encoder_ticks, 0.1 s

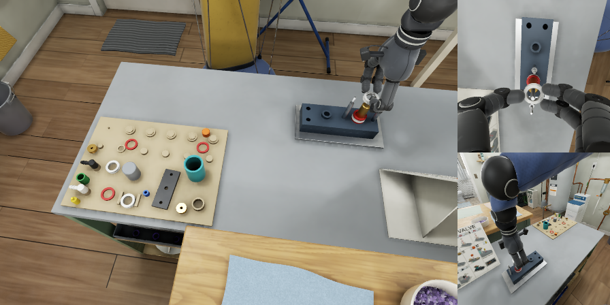R joints 105 3 -115 76 -69 20 6, 855 121 144, 1 0 -100, -92 39 0, 27, tips 0 -26 159, 15 23 160, -15 23 161. Torso joints 673. Base. Camera 1214 -357 704, -47 11 -88, 26 96 -2
3241,2078,734,2908,1261,2274,2120,27,0,-26,159,15,23,160,-15,23,161,673,0,0,2048

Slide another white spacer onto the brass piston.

3236,2080,734,2911,1265,2266,2122,12,0,-22,157,15,19,159,-15,19,159,673,0,0,2048
